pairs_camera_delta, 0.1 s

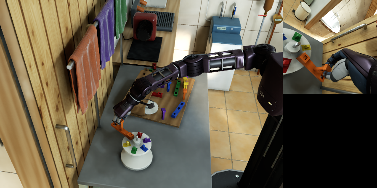R -94 120 1276, -23 57 79, -73 44 -53, 15, tips 13 23 104, 20 51 105, 5 51 105, -8 35 47, -19 36 43. Base. Camera 1093, 2 -76 -65

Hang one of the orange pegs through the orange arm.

position x=+0 y=+3 z=+2 grip=-15 thumb thumb_x=+1 thumb_y=+14 thumb_z=-5 index index_x=-1 index_y=-8 index_z=-3 middle middle_x=+0 middle_y=-7 middle_z=-3 ring ring_x=+0 ring_y=+0 ring_z=+0 little little_x=+0 little_y=+0 little_z=+0 | base forward=+0 left=+0 turn_left=+0.0
